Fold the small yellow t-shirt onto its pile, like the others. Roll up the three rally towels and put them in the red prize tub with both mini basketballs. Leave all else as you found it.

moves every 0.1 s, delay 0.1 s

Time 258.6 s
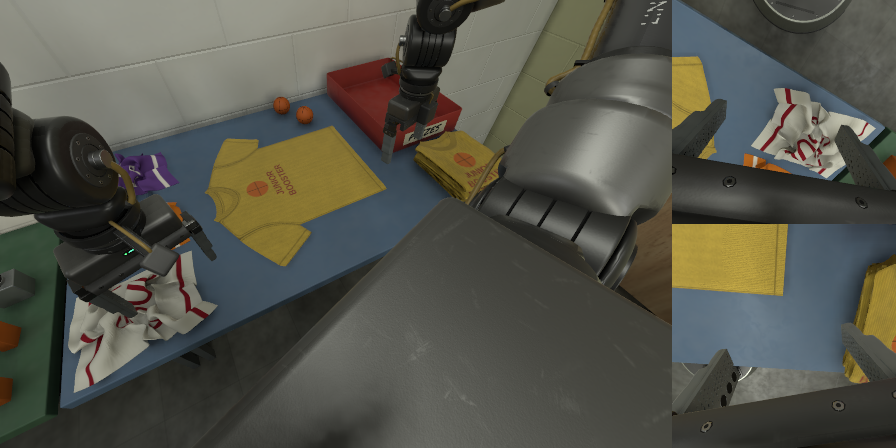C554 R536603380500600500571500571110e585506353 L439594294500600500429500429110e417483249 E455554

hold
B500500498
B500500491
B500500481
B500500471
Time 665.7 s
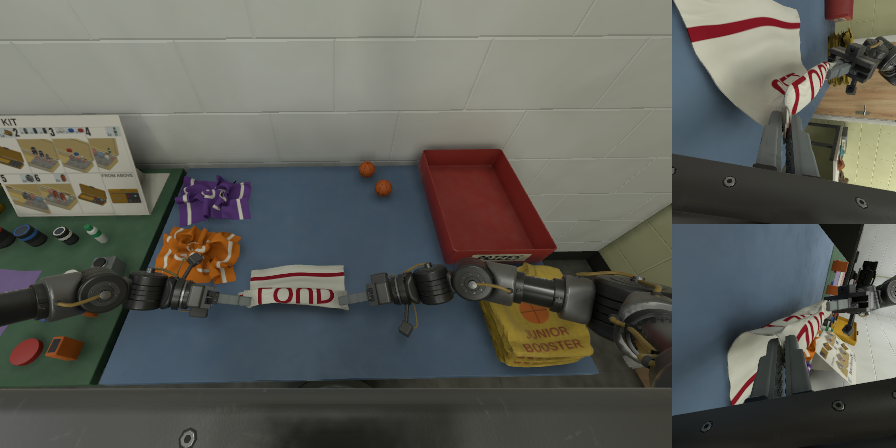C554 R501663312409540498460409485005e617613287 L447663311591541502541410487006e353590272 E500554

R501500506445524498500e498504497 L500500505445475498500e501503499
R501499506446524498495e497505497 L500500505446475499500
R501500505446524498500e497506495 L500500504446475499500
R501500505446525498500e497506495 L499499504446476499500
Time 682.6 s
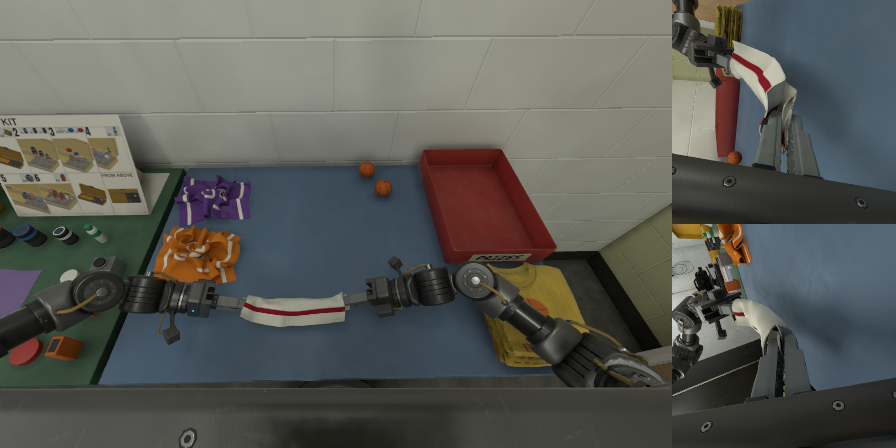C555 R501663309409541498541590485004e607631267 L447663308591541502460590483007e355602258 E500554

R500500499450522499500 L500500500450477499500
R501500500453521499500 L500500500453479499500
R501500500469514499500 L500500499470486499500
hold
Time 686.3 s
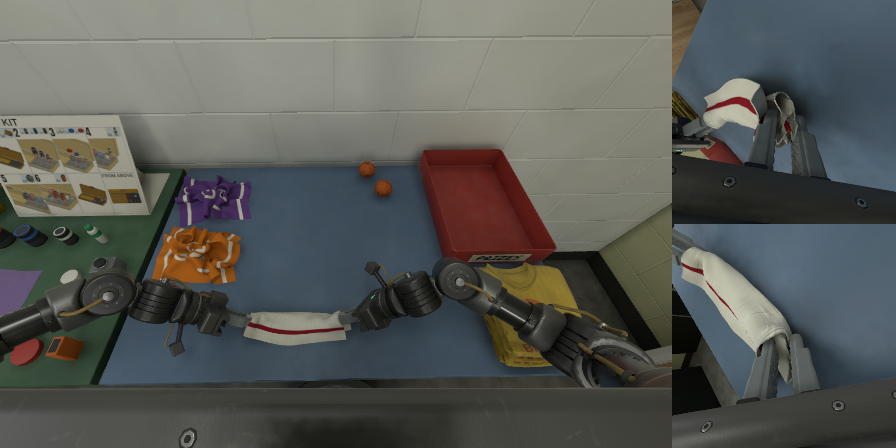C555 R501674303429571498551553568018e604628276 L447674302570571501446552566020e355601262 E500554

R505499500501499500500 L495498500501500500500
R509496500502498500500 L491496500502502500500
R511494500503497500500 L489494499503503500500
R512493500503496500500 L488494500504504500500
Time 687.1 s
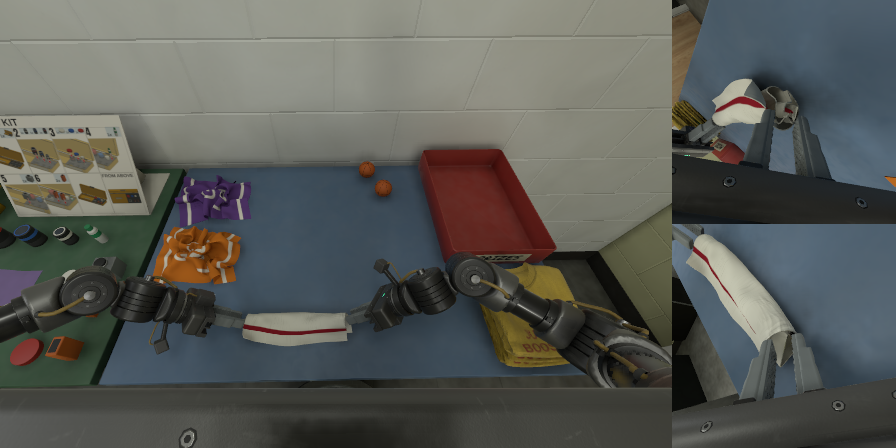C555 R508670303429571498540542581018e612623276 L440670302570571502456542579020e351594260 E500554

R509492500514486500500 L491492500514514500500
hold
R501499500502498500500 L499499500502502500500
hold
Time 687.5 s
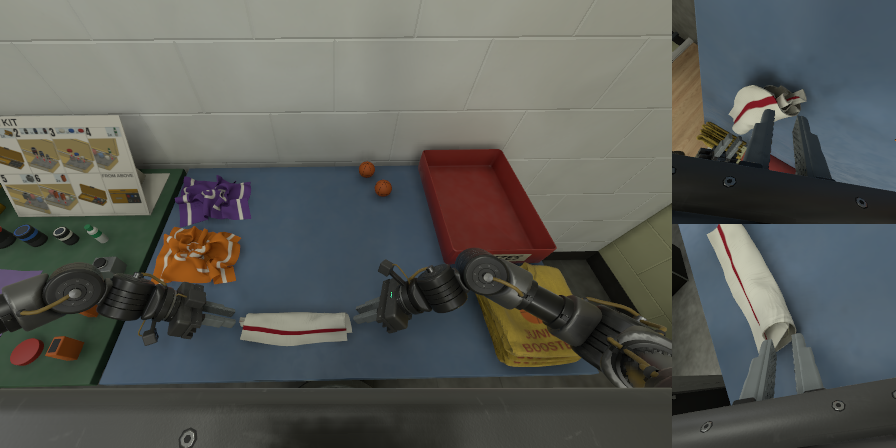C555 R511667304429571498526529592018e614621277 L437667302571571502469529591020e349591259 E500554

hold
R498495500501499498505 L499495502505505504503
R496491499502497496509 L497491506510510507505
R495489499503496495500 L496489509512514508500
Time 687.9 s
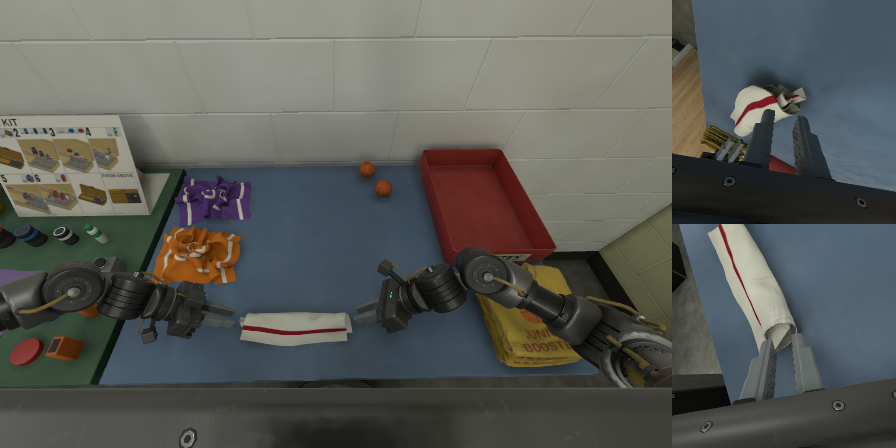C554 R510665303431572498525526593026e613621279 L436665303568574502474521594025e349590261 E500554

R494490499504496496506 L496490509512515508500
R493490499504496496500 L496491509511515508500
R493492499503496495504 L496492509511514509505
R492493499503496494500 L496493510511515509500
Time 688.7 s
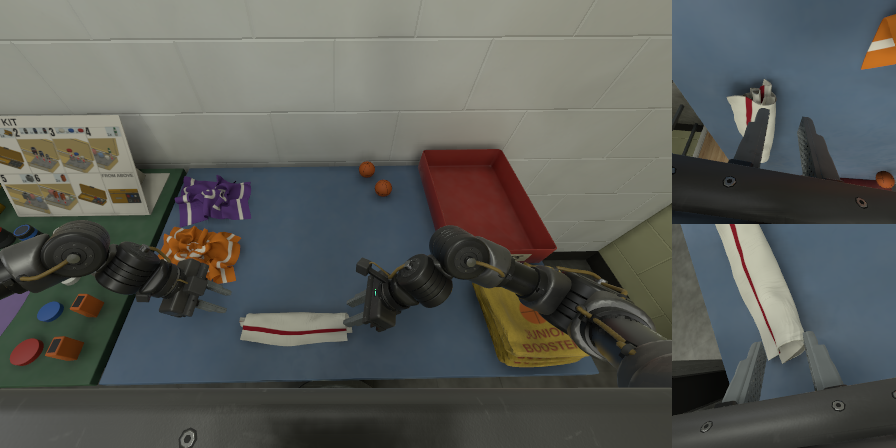C555 R504660302442581499518515597042e603617294 L433660310549587501515490598033e352588272 E500554

R488500499503496494503e479490524 L495500511508517509500
R487500500503496494500e477487526 L495500512508517509500
R486500499502496494503e476484528 L495500512507516509503
R485501499502496494500e474482528 L494501512506516509500e509496521
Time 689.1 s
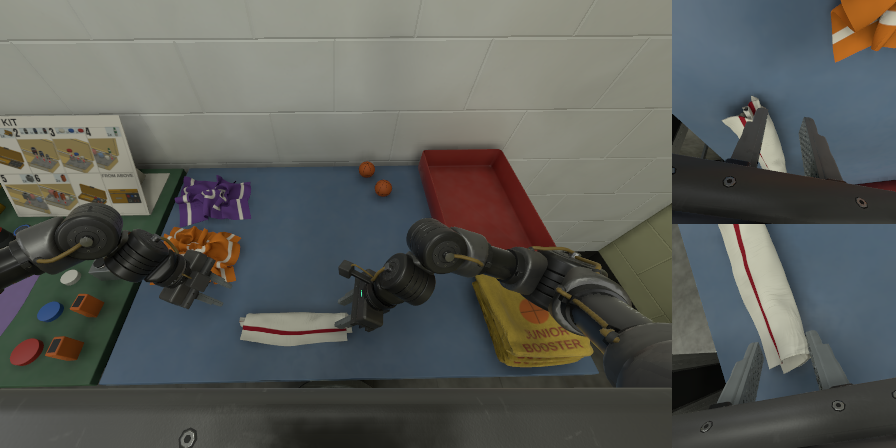C555 R499660302449586499514510599048e594612304 L431660315539592501539483591036e355589279 E500554

R484501499502496494503e471480528 L495501512506517509500e509490524
R483501499502496494500e469480527 L494501512506518509500e508485526
R482501499502496494503e466479526 L495501512505518509503e509483527
R481501499502496494500e463478524 L494502513504518509500e510482527
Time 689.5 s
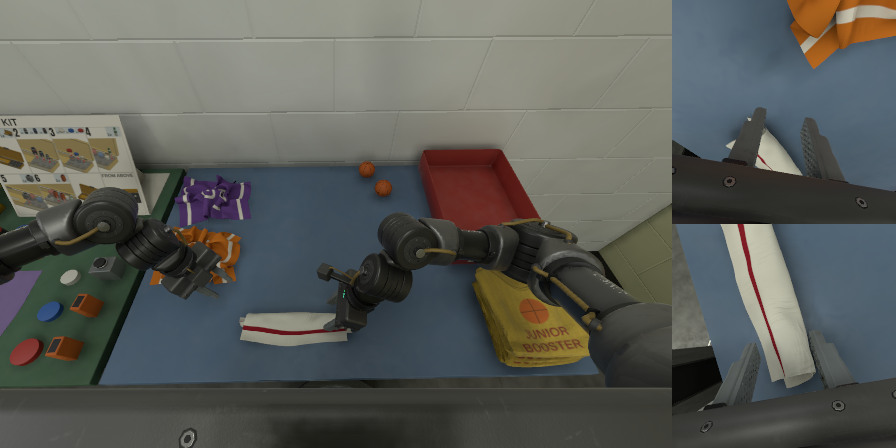C555 R492661302456590499509506599054e582605315 L428661320527596501561482577039e359584289 E500554

R480501499502496494503e461476522 L494502514504518509500e513482526
R479502498502496494500e459476519 L493502514504518509500e513482526
R479502498502496493500e457476516 L494503514503518509503e515484525
R478503498502496493500e456476513 L494504514502518510500e517485525
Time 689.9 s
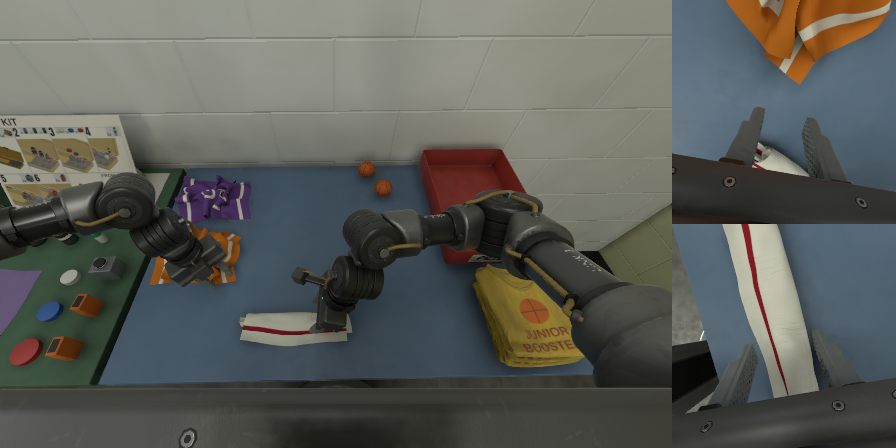C555 R484662301464593499504502600057e566595323 L426662325515599500581488558042e364577299 E500554

R477503499502496493506e455476509 L494504514502518510500e517487525
R476504499501496494500e456482504 L493504515501519510500e519486524
R477504499501496494500 L494505514501518509500e518488521
R485503499 L496503510500511506500
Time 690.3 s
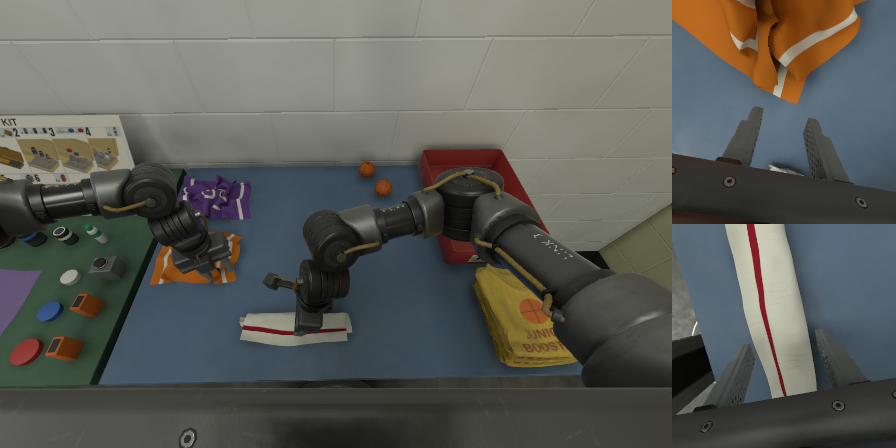C555 R474664301473596499498501600063e549588325 L423664331502600500594498535042e371572308 E500554

L499501503500504502500
L500499500
R500499499
hold
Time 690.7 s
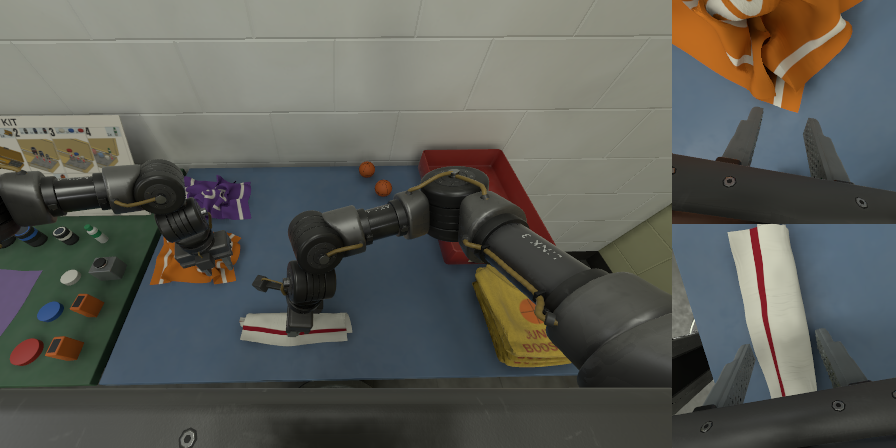C554 R473664301474596499498500600063e546588325 L423664332500600500595500531042e372571310 E500554

R499504500
R500511501
R500516500
R500518500
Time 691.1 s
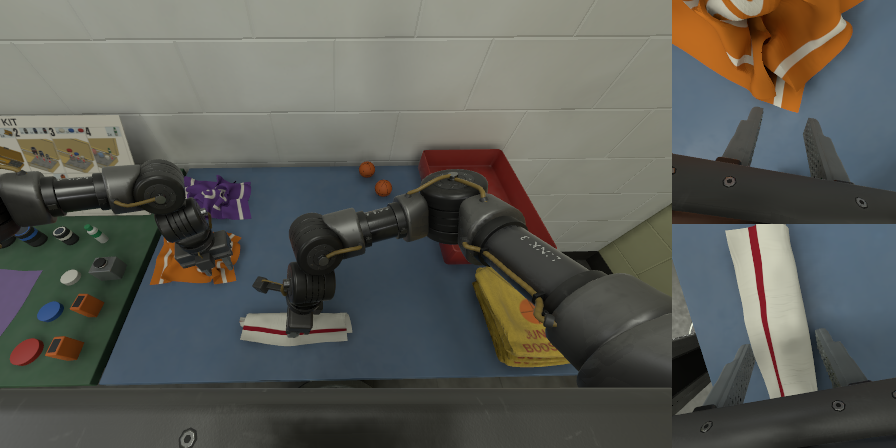C555 R473667301474596499498500600063e547590323 L423664332500600500595500532042e373571309 E500554

R499517500500500500503
R499517500 L500500500
R499515499
R500511500
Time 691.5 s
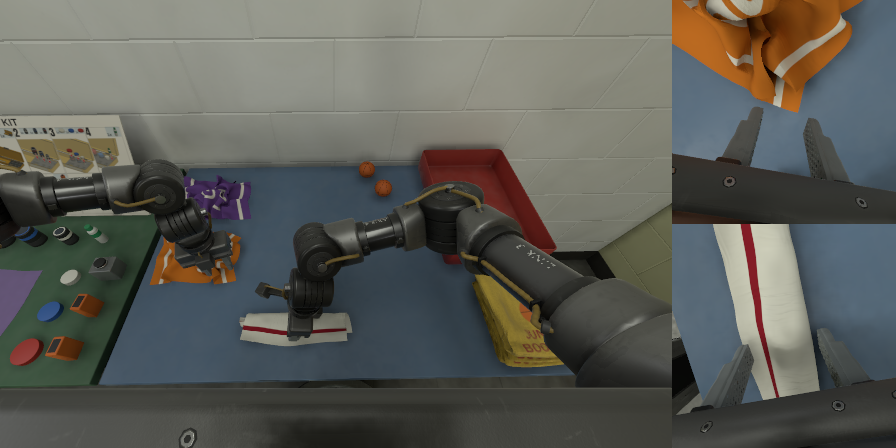C555 R472674301474597499498500600066e547595321 L423664332500600500595500532042e373571309 E500554

R500507500
R501506500
R500504500
R500502500
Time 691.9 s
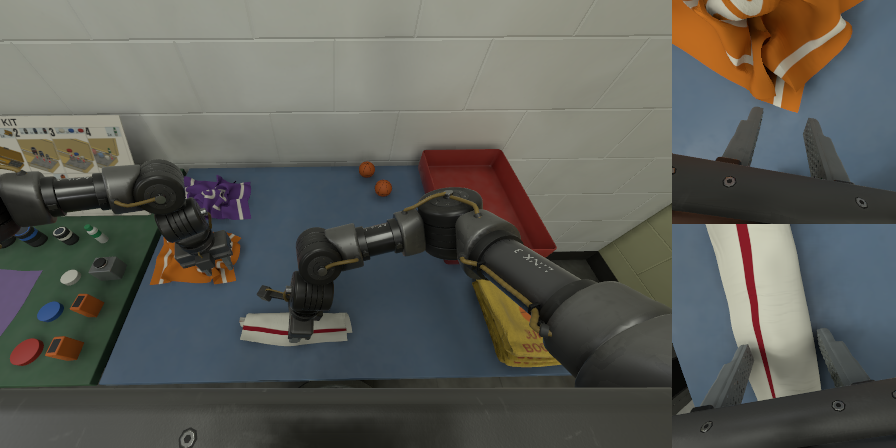C555 R472677301474597499498500600066e547596321 L423664332500600500595500532042e372571309 E500554

hold
hold
R500500500500500500483
hold
hold
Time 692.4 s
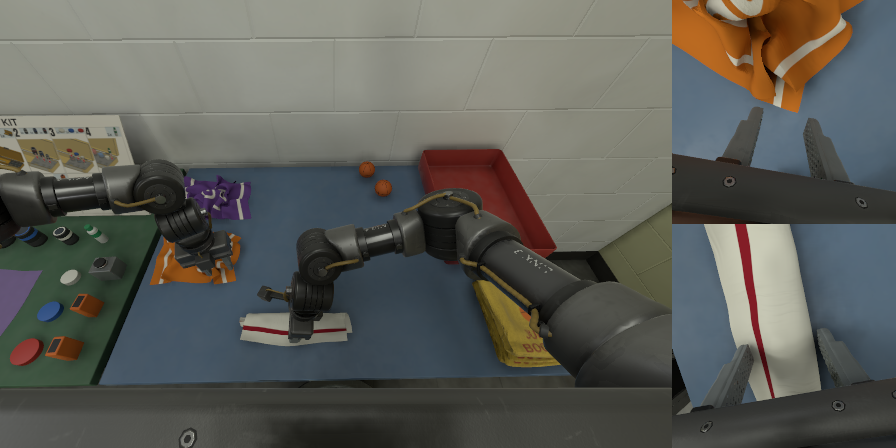C555 R472677301474597499498500600058e547597320 L423664332500600500595500532042e372571309 E500554

hold
hold
hold
R501500500501500500490
R501500500501500500490
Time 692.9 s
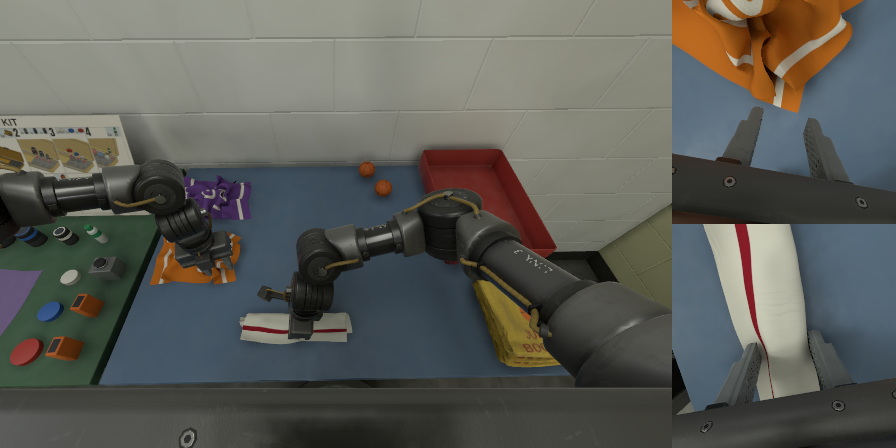C555 R472677301474596499498500600039e547597320 L423664332500600500595500532042e372571309 E500554

R500500500500500500494
R500500499
hold
hold
hold
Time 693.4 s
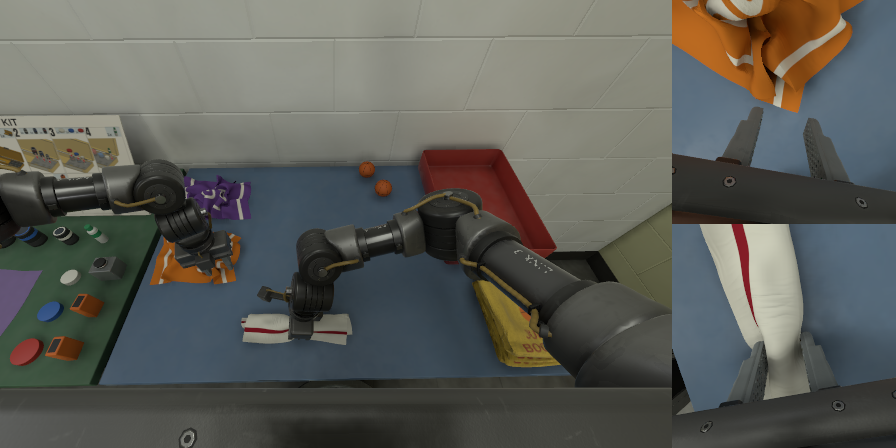C555 R472677301474597499498500600033e547597320 L423664332500600500595500532042e372571309 E500554

R500500500500500500490
R500500500500500500490
R500500500500500500493
hold
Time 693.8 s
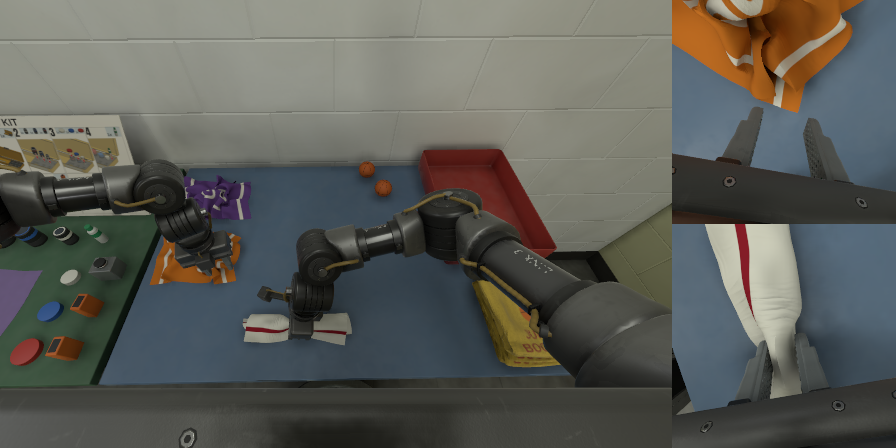C555 R472677301474596499498500600018e547597320 L423664332500600500595500532042e372571309 E500554

hold
hold
R500500500500500500491
R500500500500500500491
R500500500500500500492
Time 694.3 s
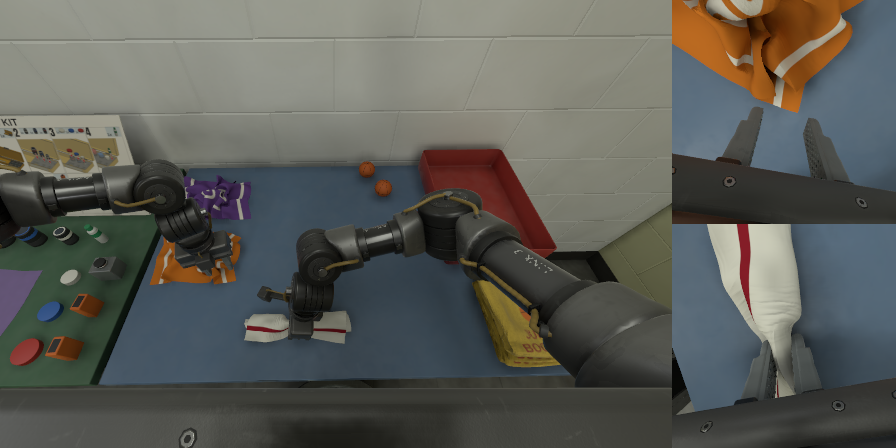C555 R472677301474596499498500600015e547597320 L423664332500600500595500532042e372571309 E500554

R500500500500500500492
R500500500500500500492
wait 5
R501496500
R501491501
R501487501
R502485501
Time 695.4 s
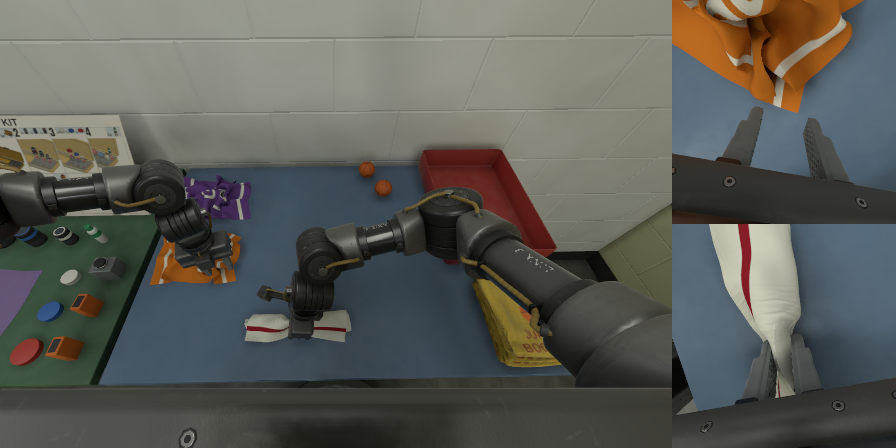C555 R472675301474596499498500600015e547595321 L423664332500600500595500532042e372571309 E500554

R502485500
R503484502
R505482503
R507479505500501499500e502481509
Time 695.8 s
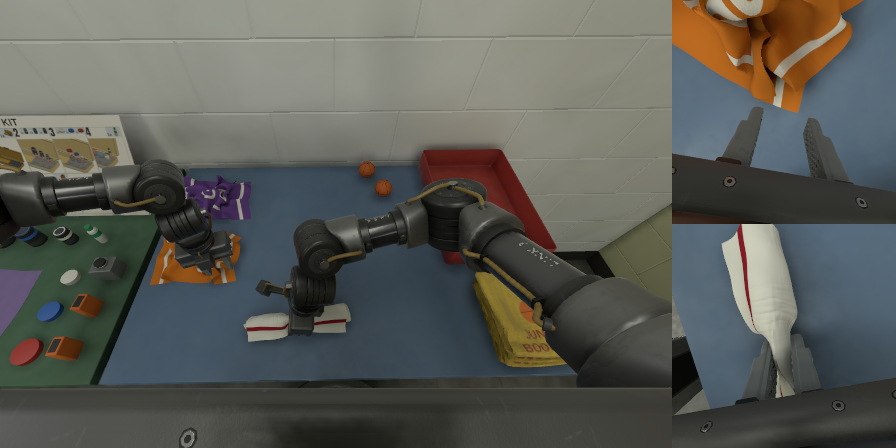C555 R473668302474596499498500600015e548591323 L423664332500600500595500532042e373571309 E500554

R511477507500503499500e503470513
R514475509500504499500e506466514
R518474511500506499500e512468513
R520474513500506499500e516465513
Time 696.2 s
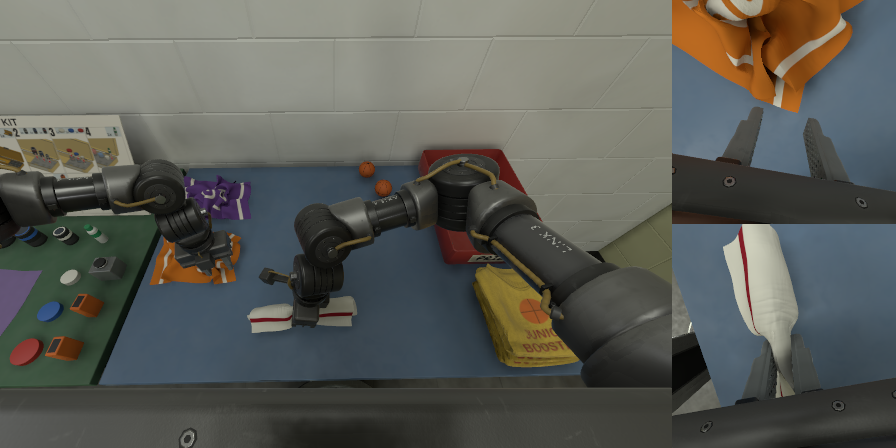C555 R478659304475597501502500600015e551579329 L423664332500600500595500532042e373571309 E500554

R522476514500507500500e519466511
R523479515500507499495
R524482515499508499495
R526483516500509499495
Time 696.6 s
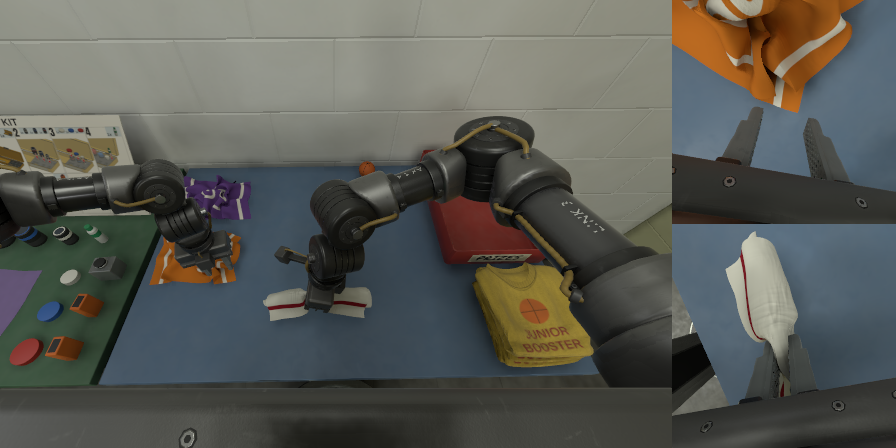C555 R486650310476597503512500599010e558568332 L423664332500600500595500532042e372571309 E500554

R530485518500511499495e528481503
R533486519500512499495e530473503
R535487521500513499500e532474501
R538488523500515499500e536480498
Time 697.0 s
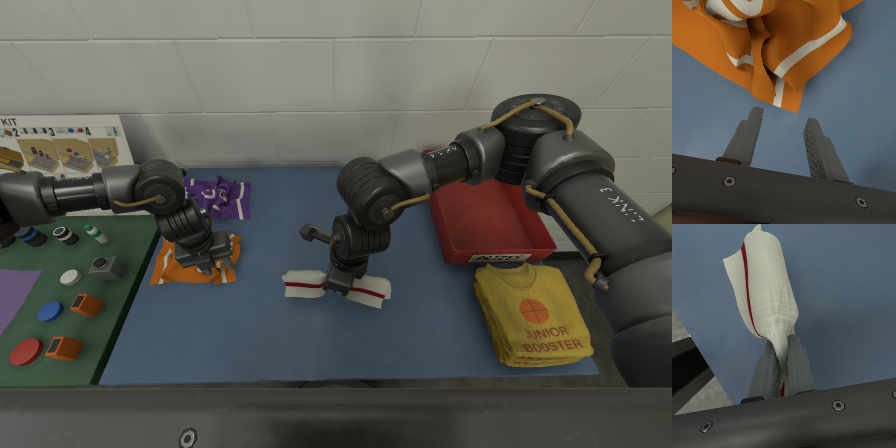C555 R499644317477597507527500596009e571559333 L423664332500600500595500532042e372571309 E500554

R540490524500516499500
R540491524500516499500
R526495515500511500500
hold
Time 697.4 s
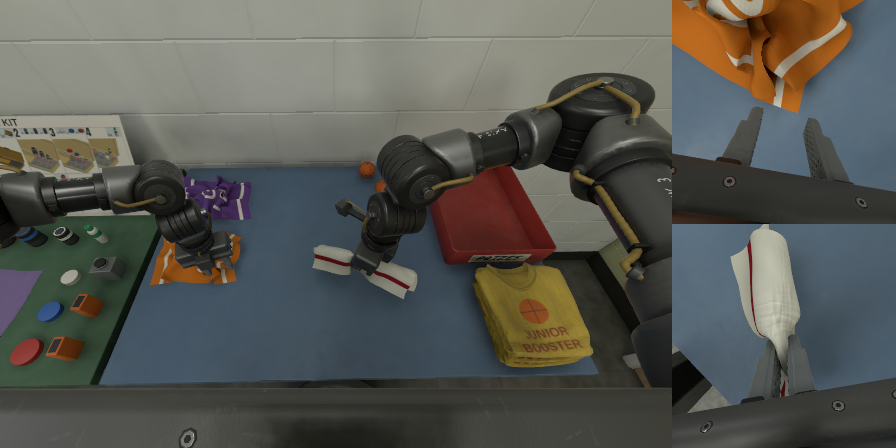C555 R514640327480597511547499589008e585555331 L423665332500600500595500532042e372571309 E500554

R500500500
hold
hold
hold
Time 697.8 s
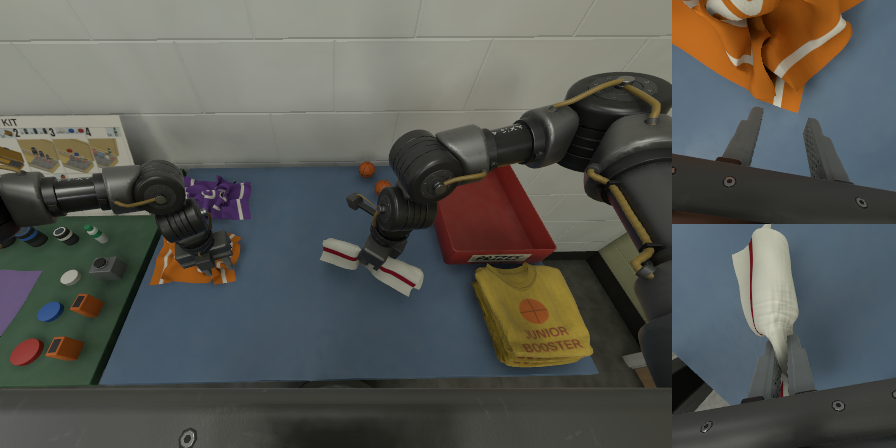C555 R515640327480597511548499588008e586555331 L423665332500600500595500532042e373571309 E500554

hold
R501500500
hold
hold
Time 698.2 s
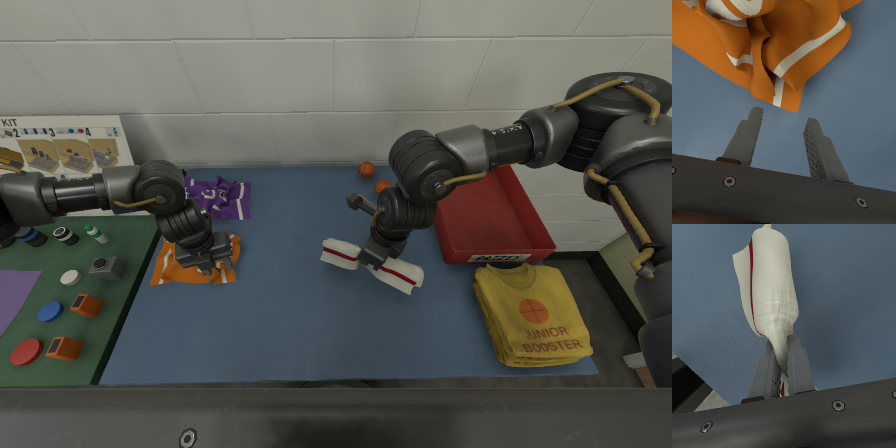C555 R515640327480597511548500588008e586555331 L423664332500600500595500532042e372571309 E500554

hold
hold
hold
hold
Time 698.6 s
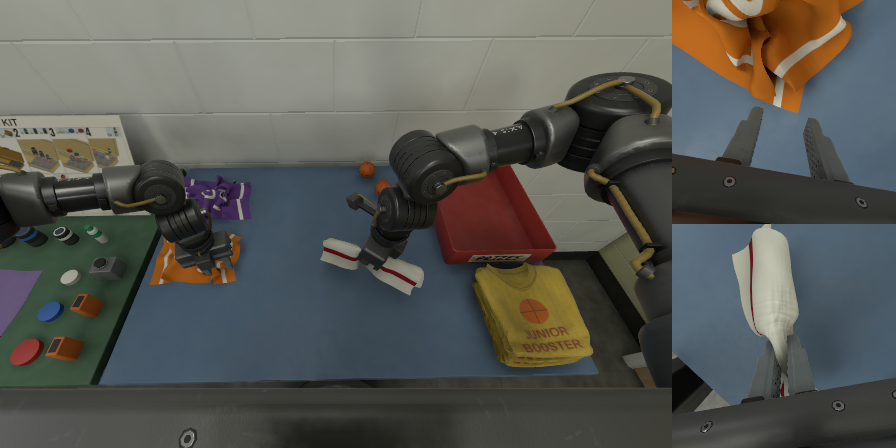C555 R515640327480597511548500588008e586555331 L423664332500600500595500532042e372571309 E500554

hold
hold
hold
hold
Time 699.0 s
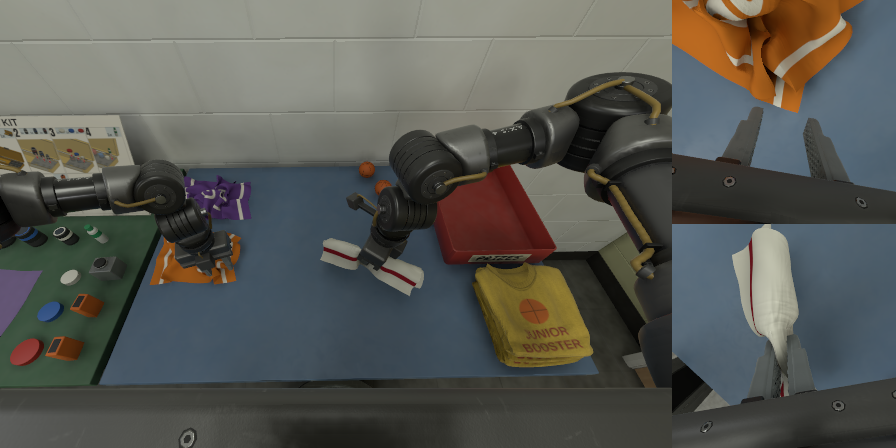C555 R515640327480597511548500588008e586555331 L423665332500600500595500532042e372571309 E500554

R520498513501507500500
R540496526501515500500
R552496534500519500500
R552497534500519500500e544492484
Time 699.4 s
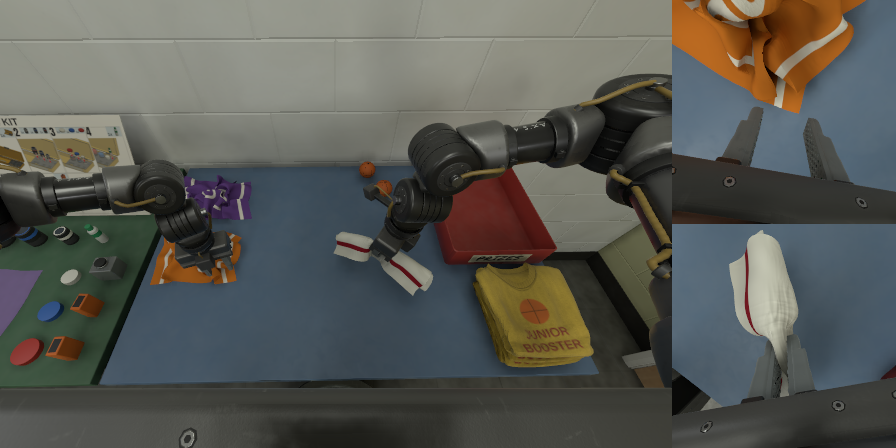C555 R528639335482597515562499579008e598554327 L423665332500600500595500532042e373571309 E500554

R549498532501518500500
R547498532501518500500
R545499530501518501500
R544499530501517501500
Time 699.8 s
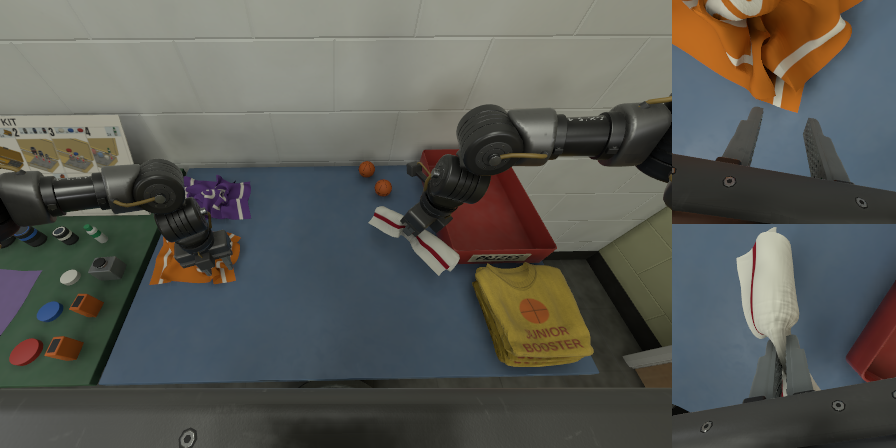C555 R547638348486597519579499561006e613552320 L423664332500600500595500532042e373571309 E500554

R543500529500516501500
R543500529500515500500
R541501528500515500500e516497489
R540501527501515500500
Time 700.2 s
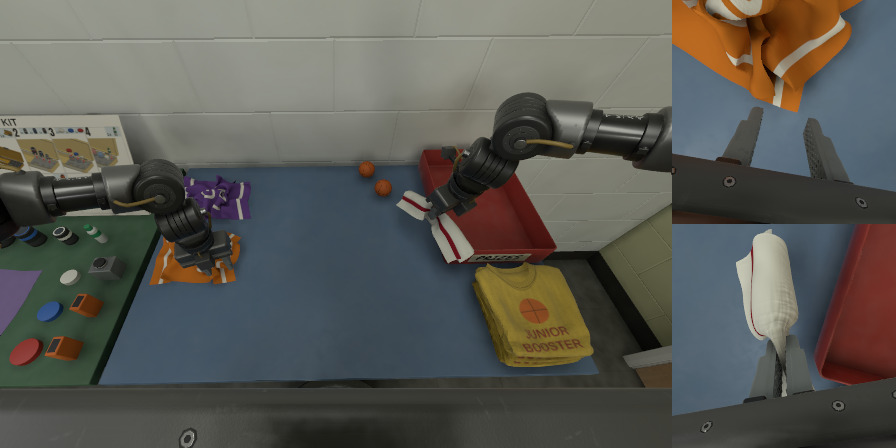C555 R564638359489597522590500543006e620552314 L423664332500600500595500532042e372571309 E500554

R539502527501514500500
R538504526501513500500
R536505525501513500500
R535507524501513500500
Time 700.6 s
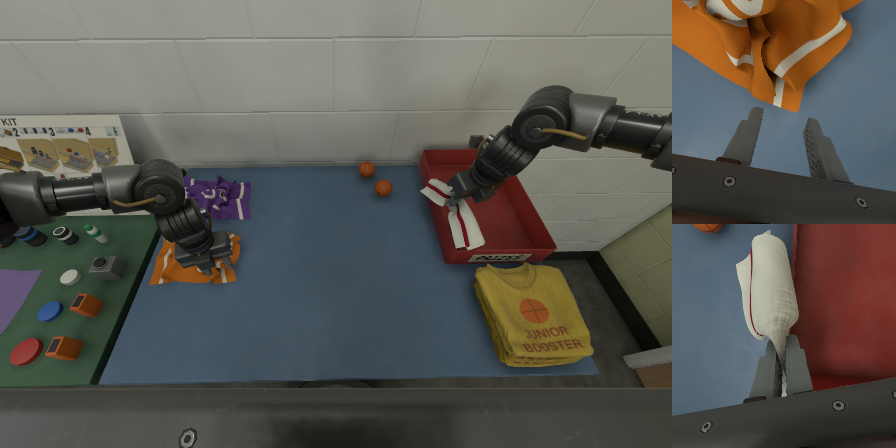C555 R579640370493597524597501525006e623553311 L423664332500600500595500532042e372571309 E500554

R534507524501513500500
R534508524501512500500
R532509523500511499500e494502504
R530510520500510499500
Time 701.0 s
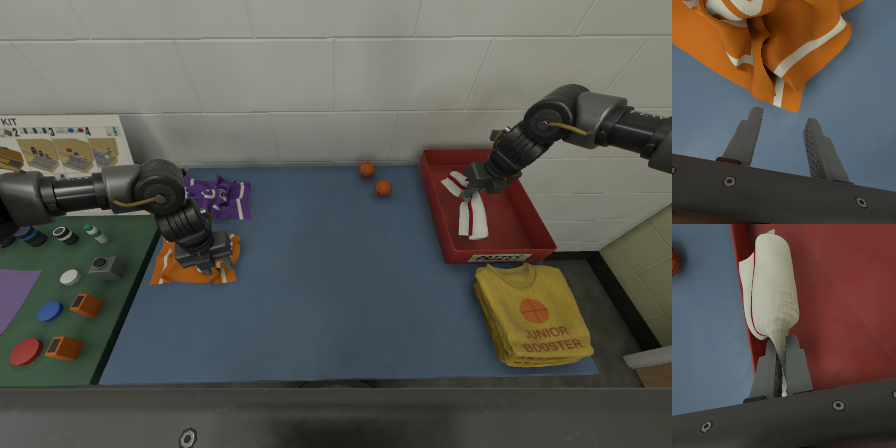C555 R593643379497597525600501508006e623556312 L423664332500600500595500532042e372571309 E500554

R519506514501507499500
hold
hold
hold
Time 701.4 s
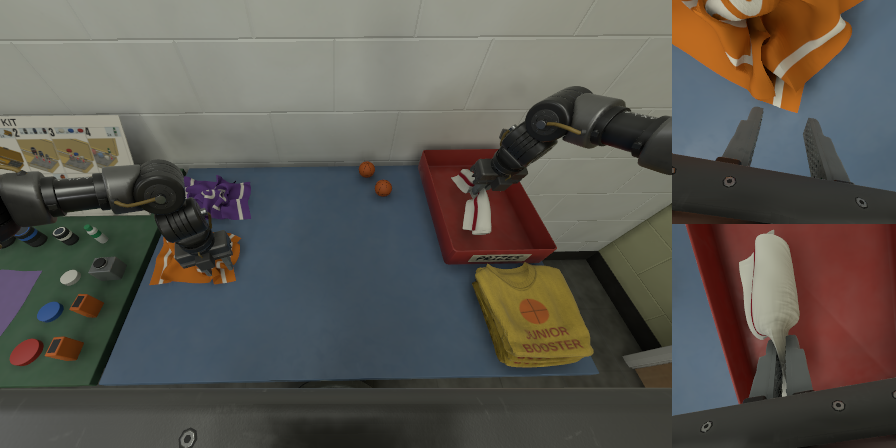C555 R598645383500596526600500502006e622557313 L423664332500600500595500532042e372571309 E500554

hold
hold
hold
R499499500
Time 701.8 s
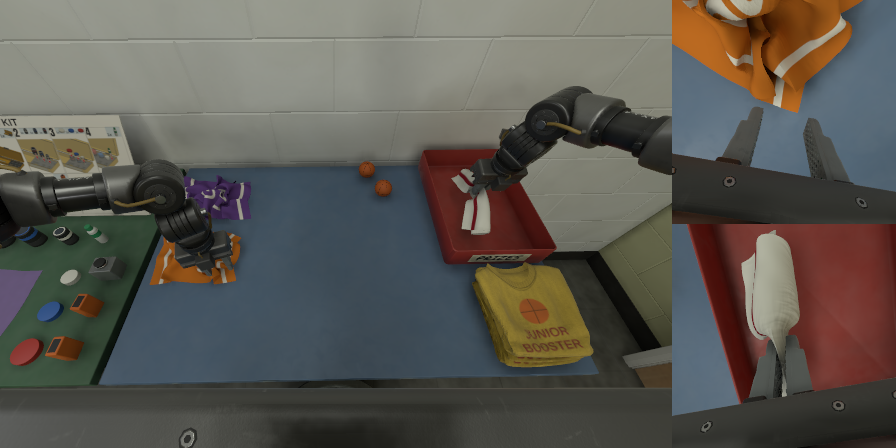C555 R598645383500596526600500502006e622556313 L423664332500600500595500532042e372571309 E500554

R499499500
hold
hold
hold
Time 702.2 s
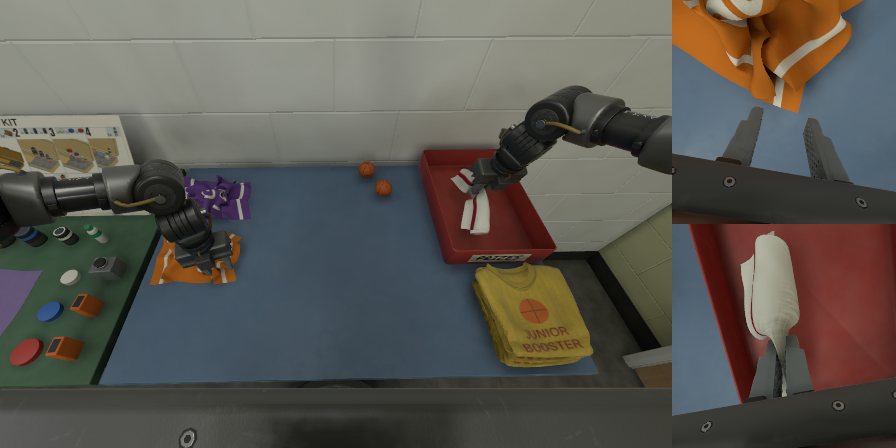C555 R597645383500596526600500502006e622556313 L423664332500600500595500532042e372571309 E500554

hold
hold
hold
hold
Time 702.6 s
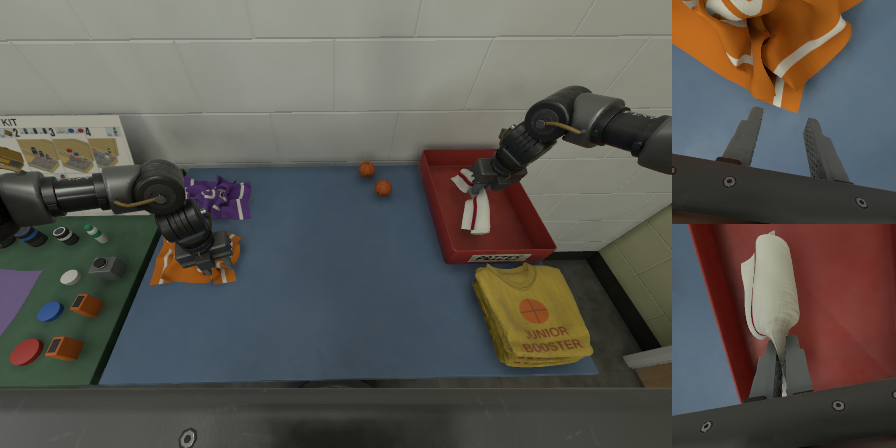C555 R597645383500596526600500502006e622556313 L423664332500600500595500532042e372571309 E500554

hold
hold
hold
hold
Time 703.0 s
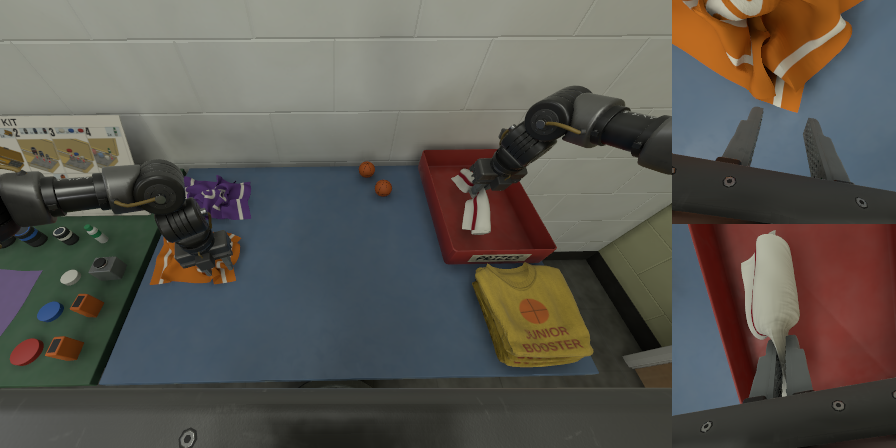C555 R597645383500596526600500502006e622556313 L423664332500600500595500532042e372571309 E500554

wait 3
R496511499499500500500
R491522498
R488528497
R489527498
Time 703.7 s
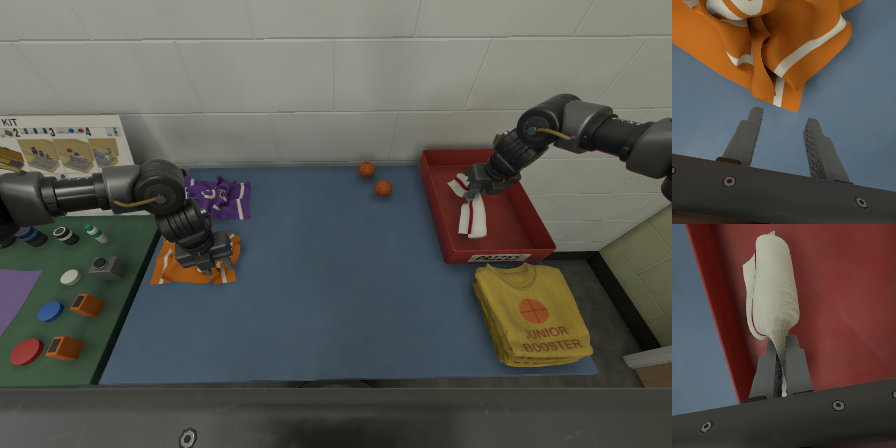C555 R595652382500597525600500502006e619561314 L423664332500600500595500532042e372571309 E500554

R491525497499500500500
R493524498
R494523498499500500500
R496522498499500500500
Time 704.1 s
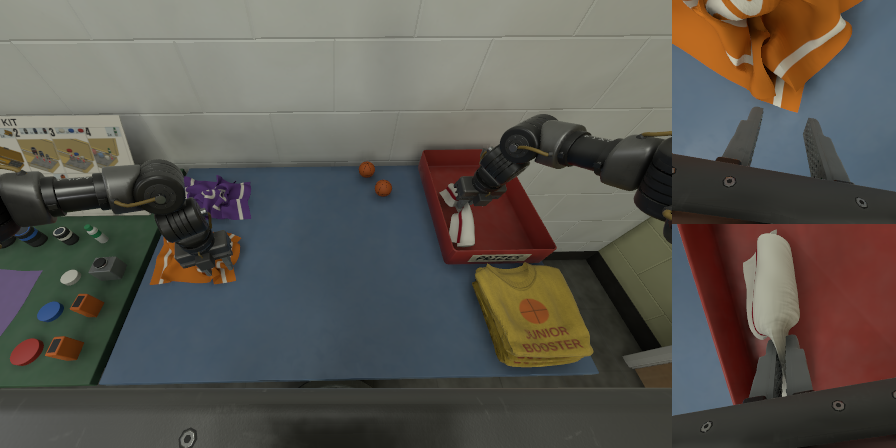C555 R591662382500597524600500503006e616567316 L423664332500600500595500532042e372571309 E500554

R497520498498500500500
R497520498e490509505
R497518499499500500500
R496515500499500500500
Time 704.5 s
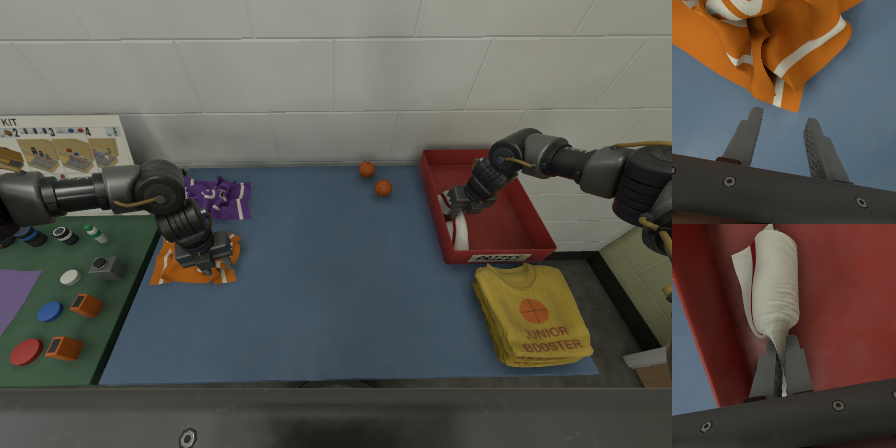C555 R590670381500598522600500503006e612571317 L423664332500600500595500532042e372571309 E500554

R495513500498500500500
R493512499
R492510499499500500500
R491508499499501500500
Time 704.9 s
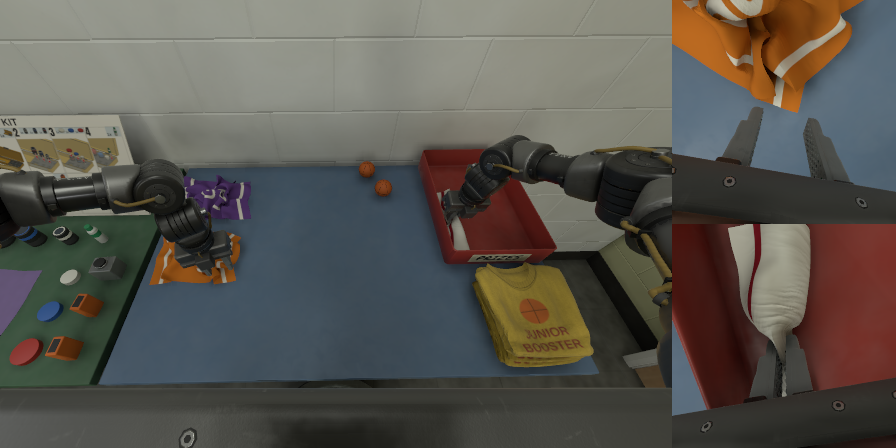C554 R588674381500598520600500503006e609574319 L423664332500600500595500532042e372571310 E500554

R494507500
hold
hold
hold
R501506499499499501505
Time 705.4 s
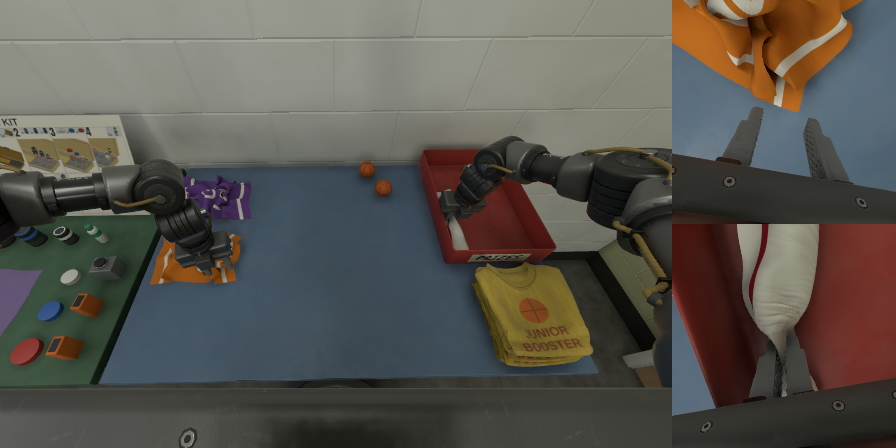C554 R587674382500598520600499502006e607574320 L423664332500600500595500532042e373571310 E500554

R502506499499499501517
R503506500
R504501501500500500514
R504498500
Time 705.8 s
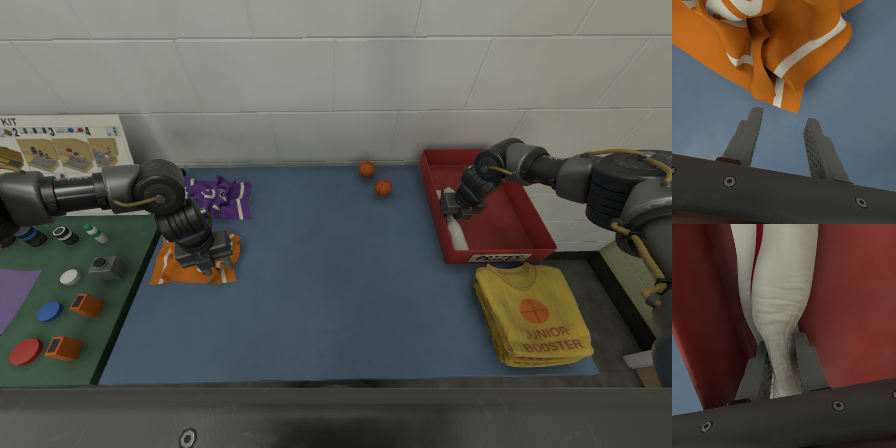C555 R587676381499598519600500503035e607575319 L423664332500600500595500532042e372571309 E500554

R504498499500500500511
R503499500
R504500500
hold
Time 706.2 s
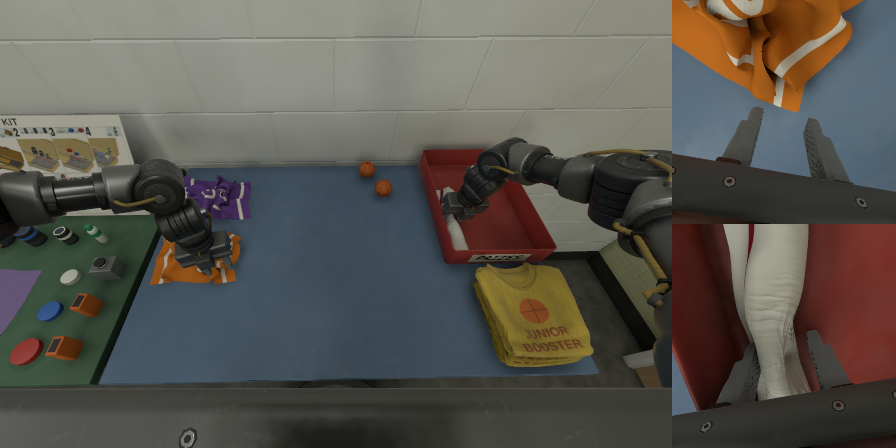C555 R589675381499598519600500503046e608575319 L423664332500600500595500532042e372571309 E500554

R501499500
R500494499
R500487498
R501484497
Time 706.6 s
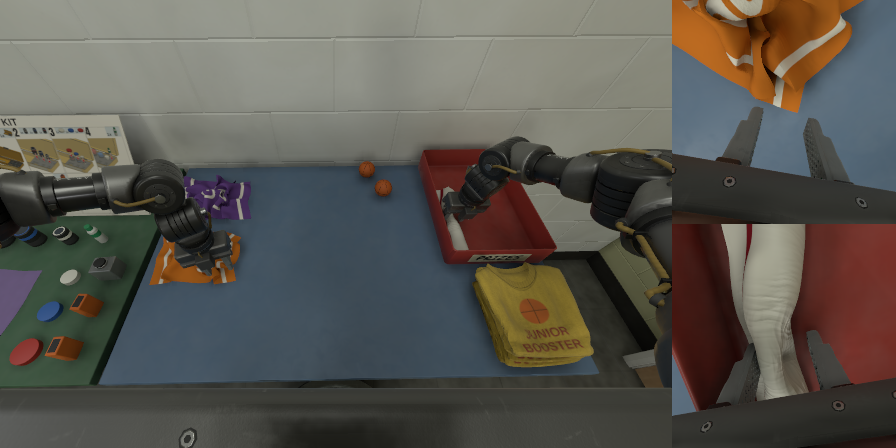C555 R589673381499598519600500503046e609574318 L423664332500600500595500532042e372571309 E500554

R501483497
R501484498
R501482498
R501479494500497499500
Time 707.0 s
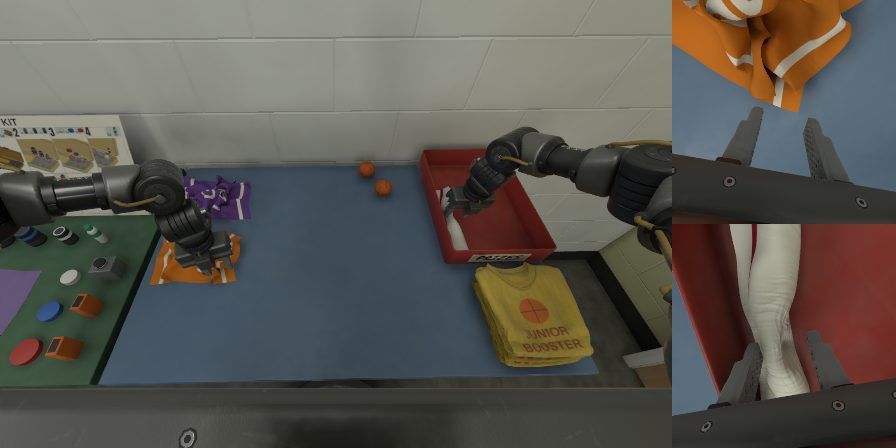C555 R590667380499598519600500503046e613569317 L423664332500600500595500532042e372571309 E500554

R499472492500494499500e512479497
R499469491500492498500
R498468491500492498500
R499470490500492499500
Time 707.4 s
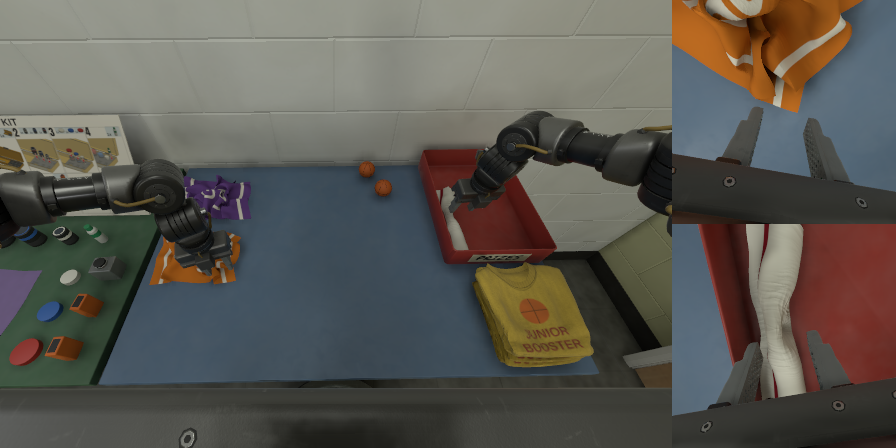C555 R589655376500598519599498512046e618561316 L423664332500600500595500532042e372571309 E500554

R498471491500492499500
R500481494
hold
hold
